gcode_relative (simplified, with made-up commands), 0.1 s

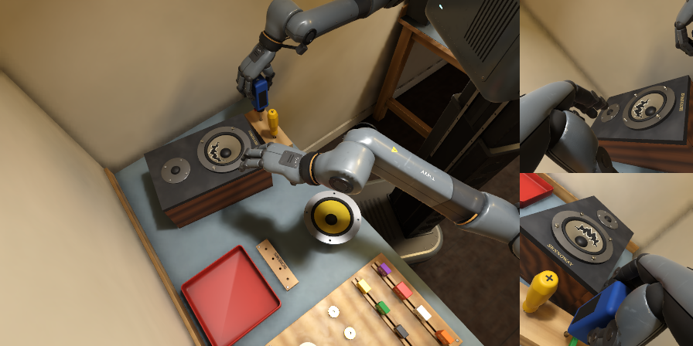R 495 -230 208, 0 0 -100, 94 33 0, 36, tips 17 20 124, 26 72 124, 6 73 124, -14 65 121. L 517 77 277, 27 -22 -94, -76 55 -35, 96, tips 17 13 122, 29 -106 123, 6 -107 125, -18 -107 121. Base. Camera 558 442 928, -2 -48 -87, -98 19 -9

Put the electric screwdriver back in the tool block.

T1 G91 G1 X0.6 Y-0.3 Z-7.4 A0.0 B0.0 C0.0 S20.8
